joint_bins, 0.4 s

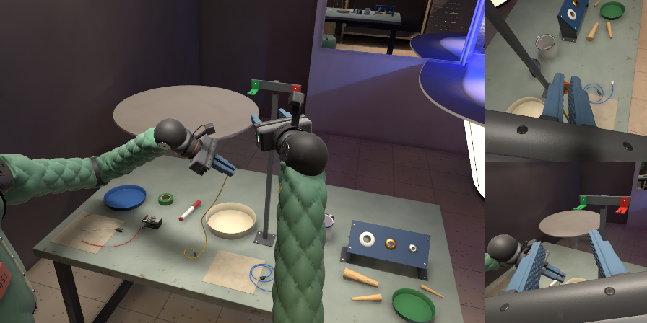R joints 64 23 -33 109 -83 54 -22, 740 69 610, 10 99 -6, 99 -9 12, 55. L joints 40 50 -25 134 -137 85 15, 716 262 362, 79 -19 -59, -44 -84 -32, 8. Torso joints 667. Camera 382 -704 977, 31 81 -50, 94 -34 3

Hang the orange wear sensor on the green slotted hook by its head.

123 118 115 126 112 116 138 116 131 116 148 128 111 113 155 0 128
